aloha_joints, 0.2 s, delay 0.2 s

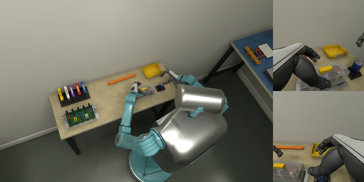R joints -11 34 -2 125 30 -51 60, 422 -238 162, 27 61 -74, 92 -40 0, 51, tips 15 14 124, 24 80 126, 6 80 125. L joints 25 12 -44 91 35 -44 45, 454 -66 117, -13 -69 -71, -98 18 0, 72, tips 15 -4 125, 21 -90 126, 4 -90 125. Torso joints 419. Base. Camera -59 519 1536, 32 -34 -88, -55 -83 11
[0.433, 0.211, -0.773, 1.590, 0.614, -0.762, 0.785, 0.75, 0.015, -0.004, 0.125, 0.021, -0.090, 0.126, 0.004, -0.090, 0.125, -0.193, 0.596, -0.032, 2.190, 0.528, -0.889, 1.050, 0.53, 0.015, 0.014, 0.124, 0.024, 0.080, 0.126, 0.006, 0.080, 0.125, 0.419, 0.000, 0.000, 0.000]

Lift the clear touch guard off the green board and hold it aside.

[0.425, 0.158, -0.803, 1.455, 0.608, -0.660, 0.738, 0.66, 0.015, -0.008, 0.125, 0.021, -0.086, 0.126, 0.004, -0.085, 0.125, -0.193, 0.596, -0.033, 2.189, 0.528, -0.888, 1.049, 0.54, 0.015, 0.014, 0.124, 0.024, 0.080, 0.126, 0.006, 0.081, 0.125, 0.419, 0.000, 0.000, 0.000]
